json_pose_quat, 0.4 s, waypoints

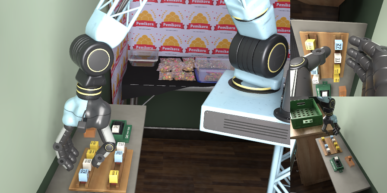R 416 457 85, 10 3 -99, 94 32 10, 38, tips 0 -31 176, 30 31 178, 0 30 178, -30 31 178. Camera -30 1165 599, 34 -86 -38, -93 -38 2
{"arm": {"position": [0.416, 0.457, 0.085], "rotation": [0.029, 0.580, 0.813, 0.042], "gripper": 0.038, "thumb": [0.000, -0.031, 0.176], "index": [0.030, 0.031, 0.178], "middle": [0.000, 0.030, 0.178], "ring": [-0.030, 0.031, 0.178]}}

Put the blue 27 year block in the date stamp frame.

{"arm": {"position": [0.419, 0.456, 0.049], "rotation": [0.032, 0.579, 0.813, 0.044], "middle": [0.000, 0.031, 0.179]}}
